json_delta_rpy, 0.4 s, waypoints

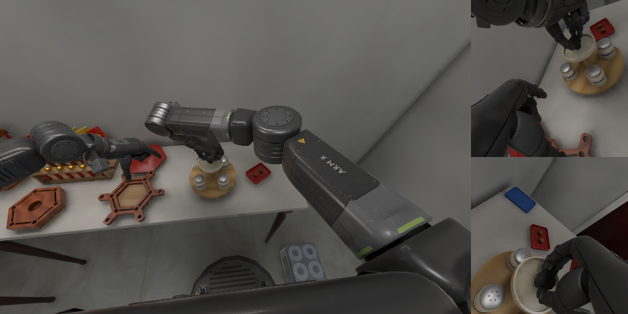R 474 50 170, 0 0 -100, 3 -100 0, 25, tips 15 26 124, 23 67 125, 6 66 125, -10 43 56, -22 42 51. L 425 259 203, 0 0 -100, -74 67 0, 72, tips 15 12 123, 16 -106 124, 7 -44 74, -10 -40 66, -22 -39 60. Base. Head -6 50. Camera 73 -4 653, 63 -7 -78, -10 -99 0

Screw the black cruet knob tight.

{"right": {"position": {"x": 1.1, "y": -0.5, "z": -1.2}, "rotation": {"roll": 0.1, "pitch": 0.2, "yaw": 28.8}, "grip": 0.33, "thumb": {"thumb_x": 0.1, "thumb_y": -3.6, "thumb_z": 0.0}, "index": {"index_x": 0.0, "index_y": 2.5, "index_z": 0.0}, "middle": {"middle_x": 0.0, "middle_y": 4.2, "middle_z": 0.0}, "ring": {"ring_x": -0.3, "ring_y": -0.5, "ring_z": -0.4}, "little": {"little_x": 0.4, "little_y": 0.1, "little_z": 0.0}}, "left": {"position": {"x": 0.3, "y": 0.0, "z": -0.2}, "thumb": {"thumb_x": 0.7, "thumb_y": -0.1, "thumb_z": 0.7}, "index": {"index_x": 0.1, "index_y": 0.0, "index_z": 0.0}, "middle": {"middle_x": 0.0, "middle_y": 0.0, "middle_z": 0.1}, "ring": {"ring_x": -0.1, "ring_y": 0.0, "ring_z": -0.6}, "little": {"little_x": 0.3, "little_y": 0.0, "little_z": 0.0}}, "head": {"pan": 0.1, "tilt": -0.1}}
